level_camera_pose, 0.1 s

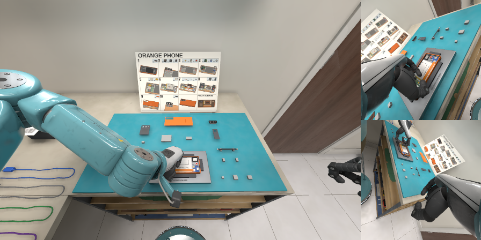R 400 327 90, 0 100 0, -65 0 76, 13, tips 17 27 106, 17 67 108, 6 44 74. L -18 426 172, 5 100 -6, -42 -3 -91, 5, tips 18 -33 107, 18 -62 108, 7 -43 74. Base. Head 0 46. Camera 467, 0 72 70, 100 0 0
R600582272500600500435500576013t500500500i500500500m500500500 L496607293505600494458497409005t500500500i500500500m500500500 B500500500 E500500

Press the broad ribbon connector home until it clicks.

R600582273500600500435500576013m500500499 L498607294503600496445498417002t500499500i500505500
